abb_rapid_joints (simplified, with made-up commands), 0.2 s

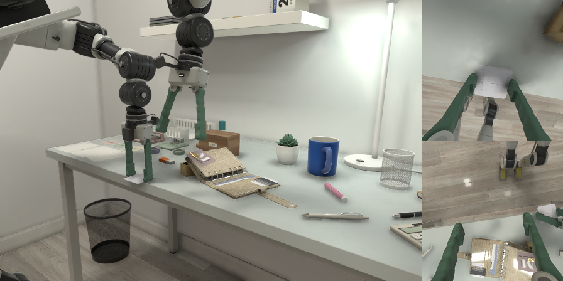R joints 139 32 -117 116 -71 22 165, 444 -234 184, -23 -1 -97, -9 100 1, 124. L joints 111 -2 -108 90 -72 -8 9, 460 -13 16, 0 0 -100, 12 -99 0, 67. Torso joints 445. Camera -91 -869 346, 70 68 -22, 70 -71 0
T_ROB_R: MoveAbsJ [138.8,32.0,-117.2,115.8,-71.2,21.6,165.4], v10, fine, tool0;
T_ROB_R: g_MoveTo 124.0;
T_ROB_L: MoveAbsJ [110.6,-1.8,-108.3,90.0,-72.0,-7.9,8.6], v10, fine, tool0;
T_ROB_L: g_MoveTo 66.8;
Set_torso [444.5];

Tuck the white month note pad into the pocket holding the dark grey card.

T_ROB_R: MoveAbsJ [138.9,32.0,-117.1,115.8,-71.3,21.7,165.4], v10, fine, tool0;
T_ROB_L: MoveAbsJ [110.9,-1.9,-108.9,90.1,-71.4,-7.7,9.9], v20, fine, tool0;
T_ROB_L: g_MoveTo 66.4;
